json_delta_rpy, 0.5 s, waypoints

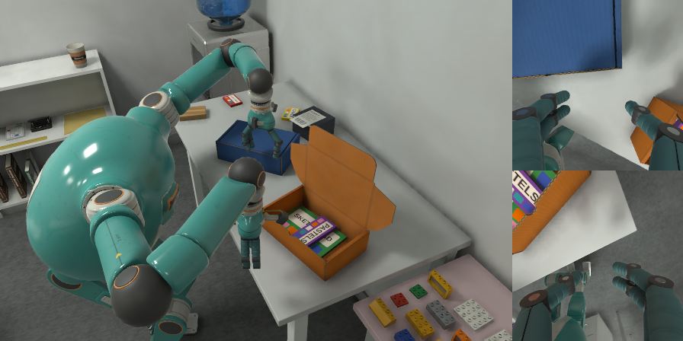R 403 -252 121, 0 0 -100, 1 -100 0, 42, tips 0 -30 146, 12 29 147, -12 29 146. L 425 162 124, 0 0 -100, 83 -56 0, 79, tips 0 49 145, 12 -48 147, -12 -48 147. Base. Camera 456 -877 855, -4 79 -62, 100 2 -4

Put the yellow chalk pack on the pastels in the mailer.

{"right": {"position": {"x": 0.0, "y": 0.0, "z": -0.2}, "rotation": {"roll": -0.1, "pitch": 0.0, "yaw": 0.0}, "thumb": {"thumb_x": 0.0, "thumb_y": 0.1, "thumb_z": -0.7}, "index": {"index_x": 0.0, "index_y": -0.1, "index_z": -0.3}, "middle": {"middle_x": 0.0, "middle_y": -0.1, "middle_z": 0.1}}, "left": {"position": {"x": 41.5, "y": 191.9, "z": 0.0}, "rotation": {"roll": 0.5, "pitch": 0.2, "yaw": 7.6}, "thumb": {"thumb_x": 0.0, "thumb_y": -0.6, "thumb_z": -0.1}, "index": {"index_x": 0.0, "index_y": -0.4, "index_z": 0.0}, "middle": {"middle_x": 0.0, "middle_y": -0.4, "middle_z": 0.0}}, "base": {"forward": 0.0, "left": 0.2, "turn_left": 0.0}}
